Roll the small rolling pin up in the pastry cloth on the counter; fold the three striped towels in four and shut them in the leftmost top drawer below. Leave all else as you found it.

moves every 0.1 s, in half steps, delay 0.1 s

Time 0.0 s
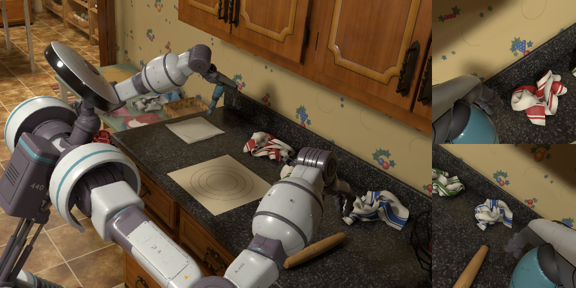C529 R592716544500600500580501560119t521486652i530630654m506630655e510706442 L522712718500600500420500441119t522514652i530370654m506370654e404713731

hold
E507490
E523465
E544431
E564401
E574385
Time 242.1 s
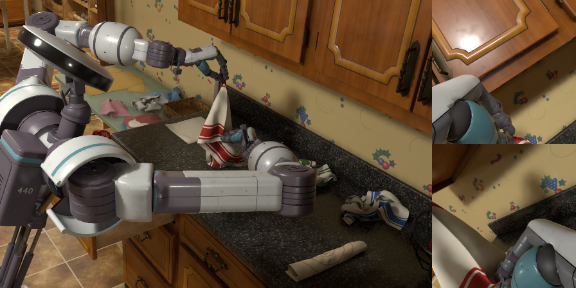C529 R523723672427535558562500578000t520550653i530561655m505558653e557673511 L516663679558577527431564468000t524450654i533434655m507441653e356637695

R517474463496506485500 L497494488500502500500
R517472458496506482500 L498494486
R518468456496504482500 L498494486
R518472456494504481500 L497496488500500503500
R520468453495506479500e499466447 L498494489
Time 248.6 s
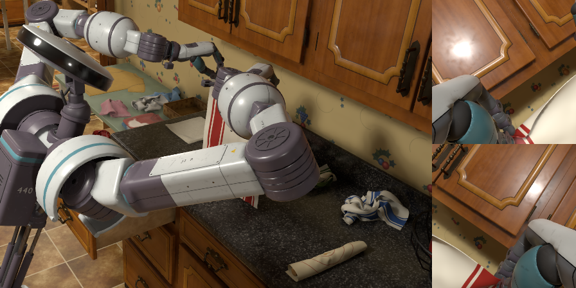C529 R547652608538579548549439562000t519550652i530561655m505559653e536618451 L511653656557579523427561471000t524450654i533434655m507441653e360626692

hold
hold
hold
hold
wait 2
R495488496497500500500 L495488496499500502500
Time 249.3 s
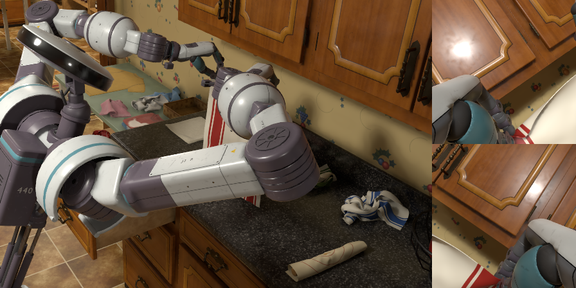C529 R547652608538579548549439562000t519550652i530561655m505559653e536618451 L511653656557579523427561471000t524450654i533434655m507441653e360626692

R490476493 L490476493498500503500
R484466488496500502500 L486466489499500504500
R481466486495500504500 L481466486498500506500
R478468483494500505500 L479468482497500508500
R476476482494500505500 L477474481497500508500e488488493
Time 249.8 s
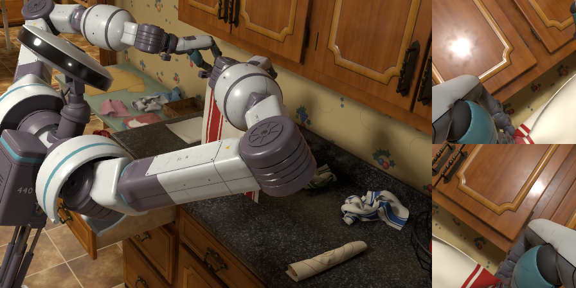C529 R544645605536581546550441564000t519550652i530561655m505559653e533614449 L508647653554581522425558470000t524450654i533434655m507441653e358623690

R473484480494500505500 L473484480498500506500
R471490479495500504500 L471490479498500506500
R468492479495500504500 L469492477498500506500
R468494479495500504500 L469492477498500506500
R471496479496500502500 L471496479
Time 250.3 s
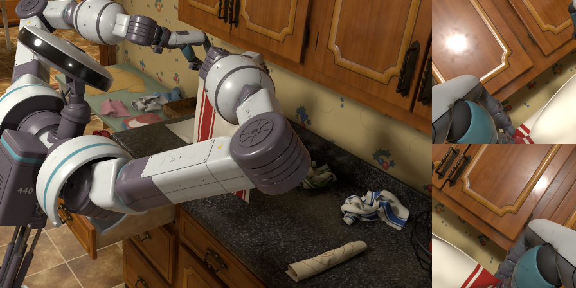C529 R536642600533584542552446566000t519550652i530561655m505559653e529611446 L501643648549585520422553469000t524450654i533434655m507441653e354620689

R476498482496500502500e496502489 L476498482498500503500
R486500489 L486500489
hold
hold
hold
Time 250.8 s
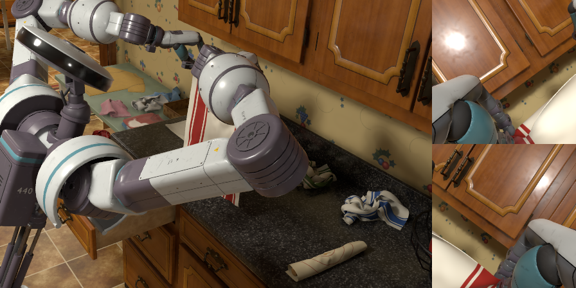C529 R532642597532586541553448567000t520550652i530562655m505559653e528611443 L496643645548586519421552468000t524450654i533434655m507441653e351619688

hold
hold
hold
hold
hold
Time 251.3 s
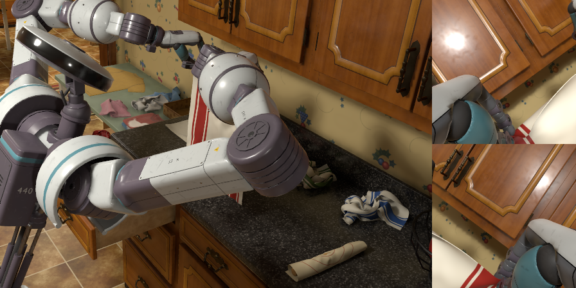C529 R532642597532586540553448567000t520550652i530562655m505559653e528611444 L496643645548586519421552468000t524450654i533434655m507441653e351619688

hold
hold
hold
hold
hold
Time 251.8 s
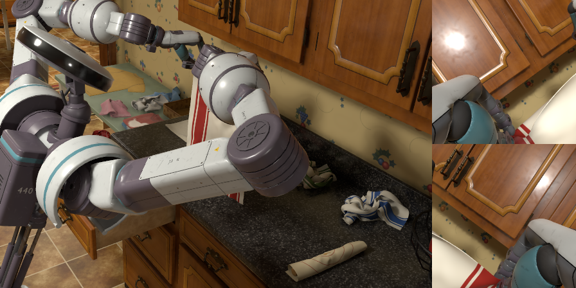C529 R532642597532586540553448567000t520550652i530562655m505559653e528611444 L497643645548586519421552468000t524450654i533434655m507441653e351619687

hold
hold
hold
hold
hold
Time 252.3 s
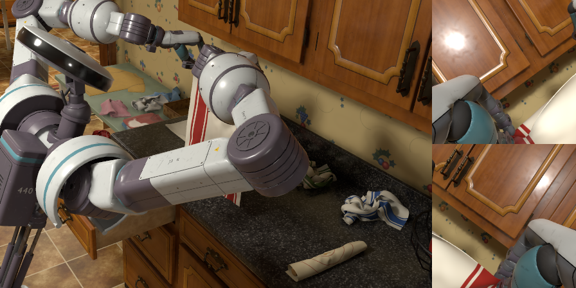C529 R532642597532586540553448567000t520550652i530562655m505559653e528611444 L497643645548586519421552468000t524450654i533434655m507441653e351619687

hold
hold
hold
hold
hold
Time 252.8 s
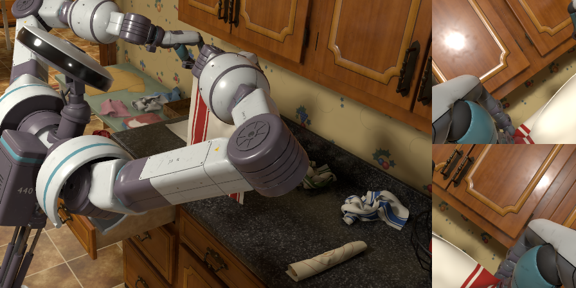C529 R532642597532586540553448567000t520550652i530562655m505559653e528611444 L497643645548586519421552468000t524450654i533434655m507441653e351619687

hold
hold
hold
hold
hold
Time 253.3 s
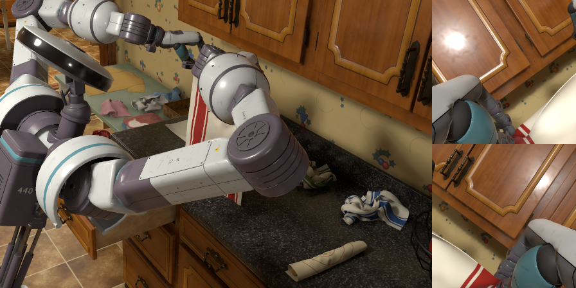C529 R532642597532586540553448567000t520550652i530562655m505559653e528611444 L497643645548586519421552468000t524450654i533434655m507441653e351619687

R502512501 L503512502
R505524504 L506524505
R510532507 L510532507
R513532510 L511532508
R513532510 L513532510e510516510
R514528511 L514530511e513516510
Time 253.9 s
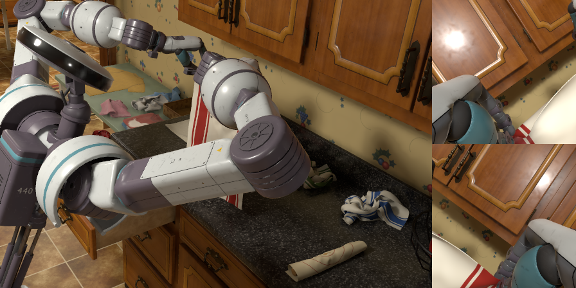C529 R534647598532586540553448567000t520550652i530562655m505559653e529612445 L498648646548586519420552468000t524450654i533434655m507441653e353621689

R518526513 L516526512e514512508
R521524515 L521522515
R526522519 L526522519
R531522523499500502500 L531522523500500503500
R535520526 L534522528
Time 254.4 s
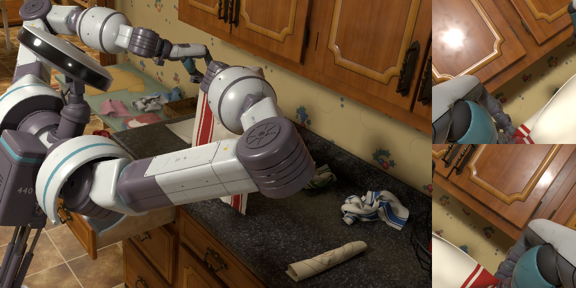C529 R538653601532586540553449567000t520550652i530562655m505559653e532614448 L502654649548586519420551468000t524450654i533434655m507441653e356623690

R537520527 L537522527
R539522529 L537522527
R537522527499500502500e518510526 L537522527499502502500e524512508
R535526526 L534526528
R534528525 L534530525
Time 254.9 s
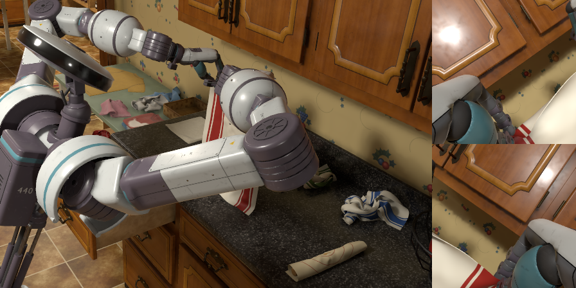C529 R548660608531587539554450568000t519550652i530561655m505559653e536615455 L512661656546587519419550468000t524450654i533434655m507441653e363624692

R534530525498500499500 L534532525500500500500
R534532525 L534532525
R534534525499500502500 L534532525
R534536525 L532536524499500502500
R532534524 L532538524
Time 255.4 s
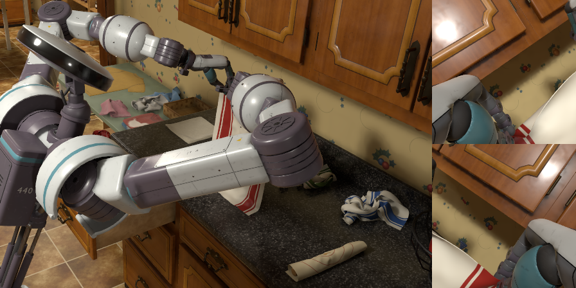C529 R557668615530588538554452569000t519550652i530561655m505559653e540617462 L521669663545587518419549468000t524450654i533434655m507441653e370627693

R532536524500500500500 L532538524
R531538523 L531538523500500500500e528518506
R531538523497500500500 L529536521499500502500e525518506
R529538521 L529538521e526516505
R529534521499500502500 L528536523e526518505
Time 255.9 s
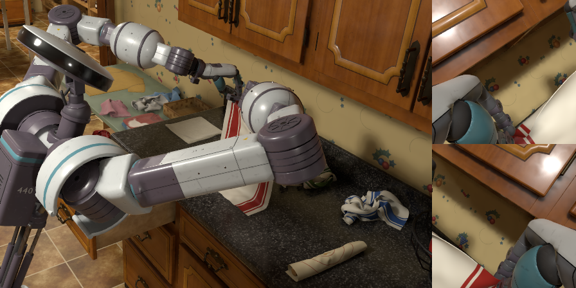C529 R564676620530588537555452569000t519550652i530561655m505559653e543621469 L529678668544588518418547468000t524450654i533434655m507441653e377630694

R527538520 L527538520499500502500e526518505
R527536520499500502500 L526534519
R524538518 L524538518500500503500
R524534518 L524536518
R522536517500500500500 L522536517499500502500
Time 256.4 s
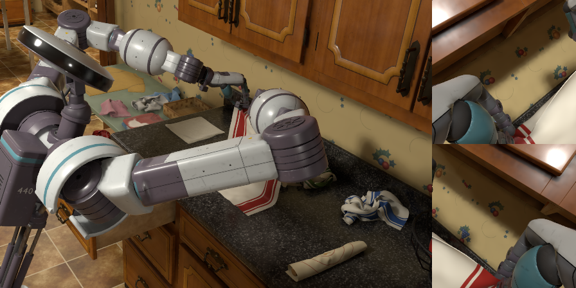C529 R572687626528589535555455570000t519550652i530561655m505559653e546624475 L536688674542589517417545467000t524450654i533434655m507441653e384634695

R524536515497500500500 L522536517
R521534515 L521534515499500502500
R521534515 L519534514
R519532514499500502500 L518532513
R518530513 L516532512499500502500
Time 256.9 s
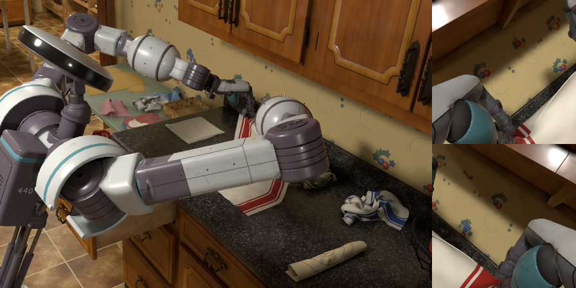C529 R577696630527590534555456571000t519550652i530561655m505559653e549628481 L542697678541590516416544467000t524450654i533434655m507441653e390637696

R513528512 L516528512
R514526511500500500500e509522514 L514526511
R516526509e509522512 L513526510
R513524510e506516515 L511524508502500501500
R506516505e502506507 L508516506
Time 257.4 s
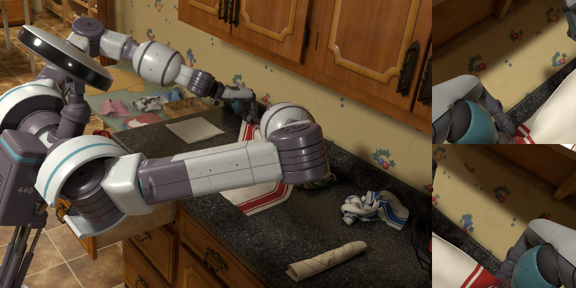C529 R581703634527590534556457571000t519550652i530561655m505559653e551632485 L546705681540590516416543467000t524450654i533434655m507441653e394640696

R502504501500500500500e502504501
Re500500500
hold
hold
hold
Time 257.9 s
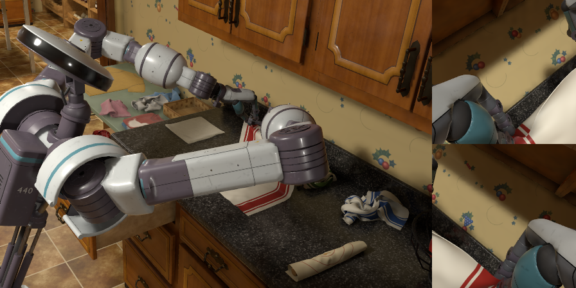C529 R582705634526590533556457571000t519550652i530561655m505559653e551633486 L547707682539591516416542467000t524450654i533434655m507441653e396641696

hold
R502500501
L502500501
hold
hold
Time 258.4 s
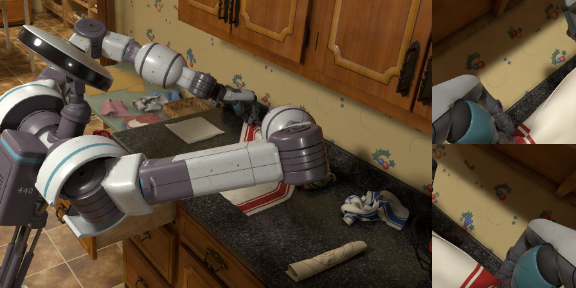C529 R582705634526590533556457571000t519550652i530561655m505559653e551633486 L547707682539591516416542467000t524450654i533434655m507441653e396641696

hold
hold
hold
R510508510 L510506510
R523518519 L522512521e517512500
R527524525 L528518526e522514501
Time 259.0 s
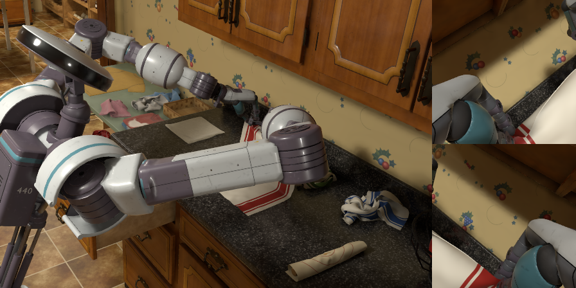C529 R583706635527590534556457571000t519550652i530561655m505559653e552634487 L548707683539590516416543467000t524450654i533434655m507441653e396641696

R522526521 L524520525e517512500
R510520513 L512518514e509510502
R498514503500500500500 L499512502e502514501
R484508491 L483508492
R471510481 L472510484
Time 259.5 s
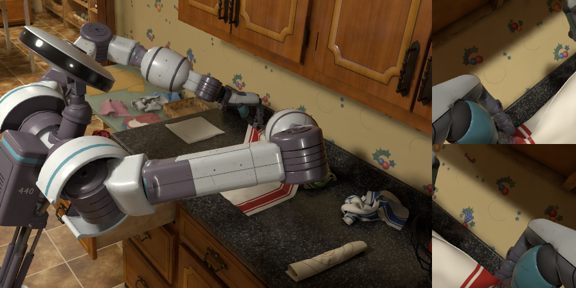C529 R587711639526591533556458571000t519550652i530561655m505559653e553637492 L552712687539591516416542467000t524450654i533434655m507441653e400644696

R460514473 L461514476
R454512468 L454514471
R452512467 L454514468
R451514469 L454516468
R455518469 L457520471
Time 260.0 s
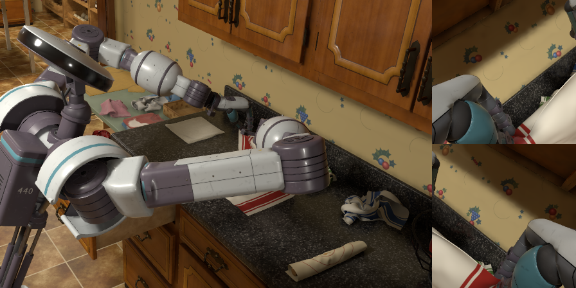C529 R576715632526590533556457571000t519550652i530561655m505559653e553639486 L541715680540590516416543467000t524450654i533434655m507441653e392647698

R459524472 L462524474
R460528473 L465528474
R462530474 L465530474
R463532473 L463532475
R463534473e503528482 L465532477e486508502
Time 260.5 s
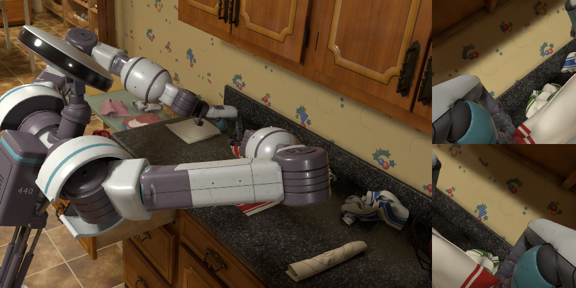C529 R565721624526590533556457571000t519550652i530561655m505559653e553643480 L531721673539590516416543467000t524450654i533434655m507441653e386651699

R463536475 L468534476e489500502
R467536478 L469534477e489504502
R469538477 L470538480e490512503
R471538479 L471536481e497504500
R471542479 L473540480499500502500e503498500
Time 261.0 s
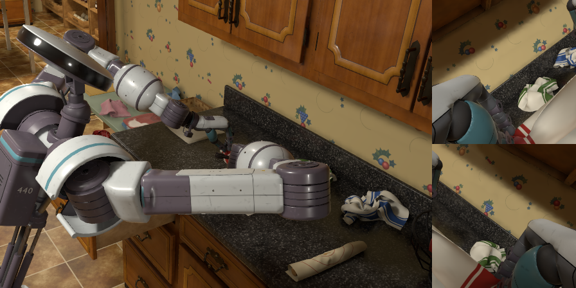C529 R556730618526591533556458571000t519550652i530561654m505559653e554649476 L523731668539590516416543467000t524450654i533434655m507441653e382653700

R473534483 L477530481e504498498
R474540481e502508507 L478538483e504500498
R476538485e502496511 L479540485e508498499
R480536487e502500511 L482536487e507502500
R482536487 L482534487e500512503
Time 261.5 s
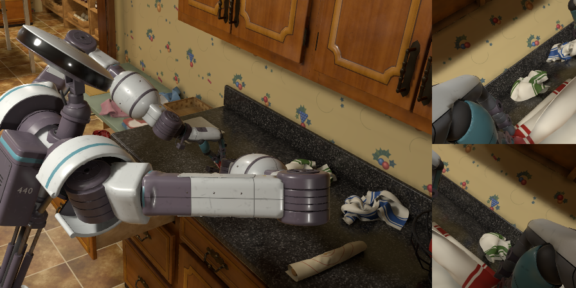C529 R549739613526591533556458571000t519550652i530561654m505559653e555654476 L517740663539591516416542467000t524450654i533434655m507441653e383653700

R484534485 L484532488e500516503
R484530488 L486528489e507502500
R486532489e503506512 L487530490e515498496
R489526492i498478489e502488521 L490524493e515494496
R494516495e500488517 L494516495
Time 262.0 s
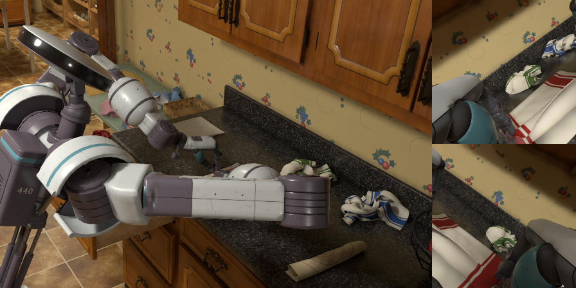C529 R545748610526591533556458571000t519550652i530561655m505559653e555657477 L513747660539591516416542467000t524450654i533434655m507441653e385655700

Re500496507
Rm502490495
hold
hold
hold
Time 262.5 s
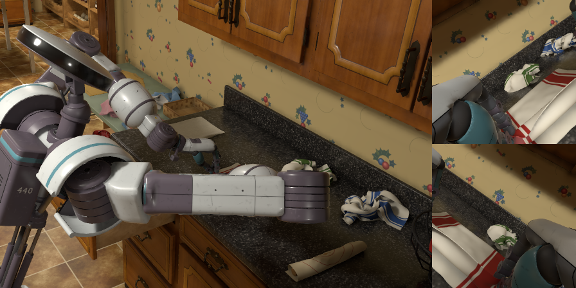C529 R545749610526591533556458571000t520550652i531561654m505559654e555656479 L513749660539591516416542467000t524450654i533434655m507441653e386655700

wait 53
L498502499
R495506496502500497500 L494506495501500496500
R489512492505500496500 L489512492502500494500
R484516488506500495500e501520498 L484516491503500492500e495520504
R486514489506500495500e502512504 L484514488503500492500e499512502
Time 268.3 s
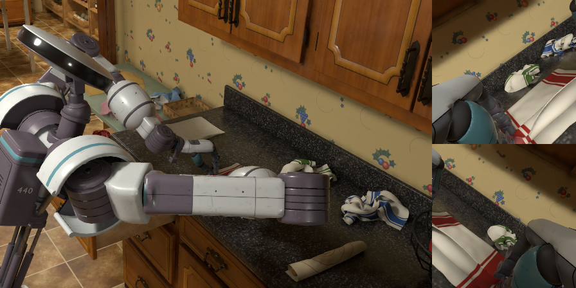C529 R544750609527590534555456571000t520550652i531561654m505559654e556657479 L512750659541590517417544467000t524450654i533434655m507441653e385657700

R486514489506500495500e501508508 L484514488503500492500e502510501
R487514490506500495500e501506508 L486514489503500492500e503508502
Re501504506 L492510494e504504501
R497504498
hold
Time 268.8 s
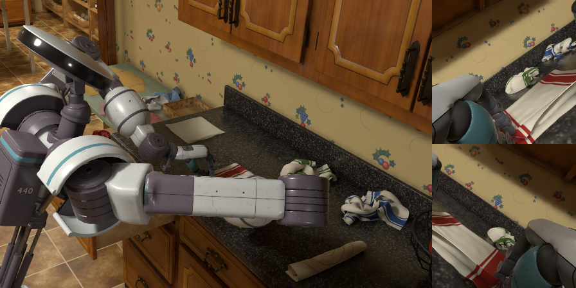C529 R541753607531587539553450568000t520550652i531561654m505559654e556660480 L508753657546587519420550468000t524450654i533434655m507441653e386660700

R498502499
hold
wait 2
R498500499
hold
hold
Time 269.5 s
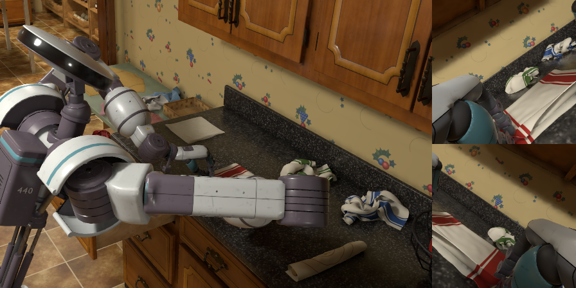C529 R540753606531587539554450568000t520550652i531561654m505559654e556660480 L508754657546587519420550468000t524450654i533434655m507441653e386660700

hold
Ri497478490m502491495 Lt502465484
Rt504520492i498487494m502498497 Lt501475489i496514493m500501497
Rt502498499i500506500m501513501 Lt499498496i498497498m499487500
Rt501482501i500516500m500522501 Lt498517499i498482500m499476502
Rt502479501i499523500m500519501 Lt498521500i498481500m499480501
Rt502481501i499520500m500516500 Lt499520501i498484500m500484501
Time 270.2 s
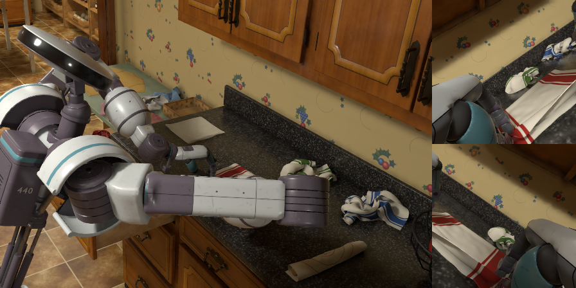C529 R540753606531587539554450568000t519549652i531565655m506567654e556660480 L508753657546587519420550468000t522450652i531431654m506434653e386660700

Rt501493500i499511500m501507500 Lt500508500i499495499m500493500
Rt500499500i500502500 Lm500497501
Li500501500
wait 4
L498500499
hold
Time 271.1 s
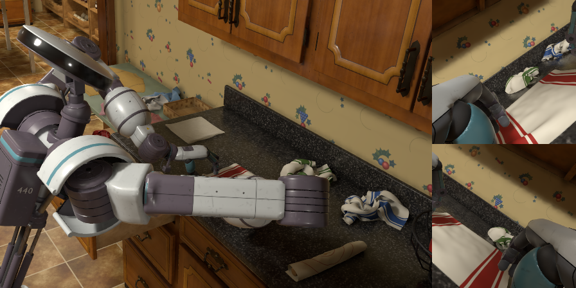C529 R540753606531587539554450568035t521530653i530585655m506585655e556660480 L508753657546587519420550468035t521470653i530415654m506415655e386660700

hold
hold
R490498493 L489498492e503484500
R479496485 L479494485e507470498
R474490478 L473488480t500500501e498472499
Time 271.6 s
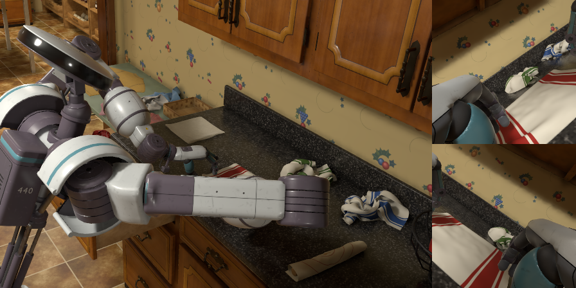C529 R540753606531587539554450568034t521530653i530585655m506585655e556660479 L507754656546587519419550468035t521470653i530415654m506415655e386659700

R476486475 L472486484
R481480476 L471482489
R485472479 L476472492
R490466480 L478466496
R493464480 L480464497
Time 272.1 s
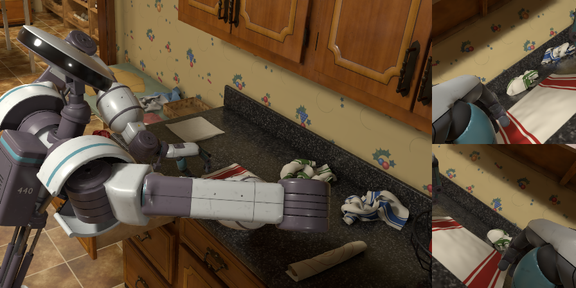C529 R534748600531587539553450568034t521530653i530585655m506585655e555658474 L500748652546586519420550468035t521470654i530415654m506415655e382654700

R500462483 L484462501
R502466487 L489466504
R503478492 L495478506
hold
hold
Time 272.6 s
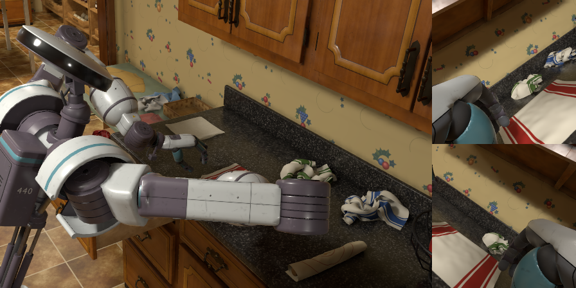C529 R534740596531587539554450568034t521530653i530585655m506585655e553654467 L497740653546587519420550468035t521470654i530415654m506415655e374650700

hold
hold
hold
R499496504498494499500m500501500 L511496506500506503500
R500494510494486498500t500499500i500501500 L523494512504514505500t500501500i500499501m500499500
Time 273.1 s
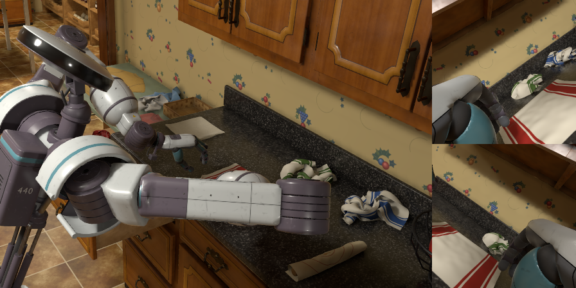C529 R534740596531587539553450568034t521530653i530585655m506585655e553654467 L497740653546587519419550468035t521470654i530415654m506415655e374650700

R502490514492482497500 L534490518505518506500
R501492516491482498500i500502500m500501500e495464504 L537490517504520508500i500499500
R500490520491480498500t500499500i500501500 L540490517504522508500m500499500
R499490522490478497500t500498500i500501500m500502500 L541490518506524509500
R499494522488476499500i500501500 L543494519506524509500t500501500i500499500m500499500
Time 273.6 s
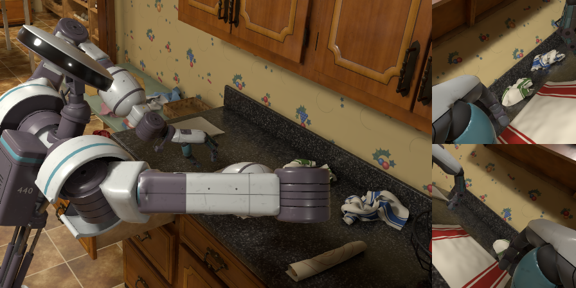C529 R534738601527589537540454580037t521530653i530587655m506587655e552646467 L506738657543589515412545485037t521471654i530414655m506413655e376643698

R499492524490474497500 L547494517506526509500e538458486
R499494529488474496500i500501500 L549494514507528510500t500502500i500498500m500498500e544458485
R497494530487472498500t500498500i500502500m500501500 L552494514507528510500t500501500i500499500m500499500e546460485
R498494533487472498500 L552494514506528512500t500502500i500498500m500498500
R498496533487472498500m500502500 L550498513506530512500t500501500i500499500m500499500
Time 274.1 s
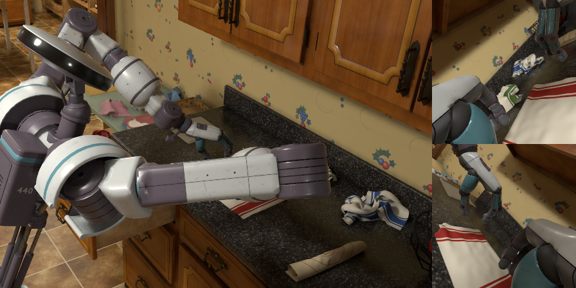C529 R533737607521592533518463591041t521527653i530589655m506588655e550636473 L518737661538592511408537509040t521472654i530412655m506412655e385632695

R497498535487470498500i500501500 L552496511507530510500t500502500i500498500m500498500
R495498536487470498500t500499500i500501500m500502500 L553498509507530510500t500501500i500499500m500500499
R496498539485470496500 L552500507506530512500t500502500i500499500m500499500
R495500541486470495500 L554500505508530513500i500499500m500499500
R495502544488472496500 L552504501507528510500
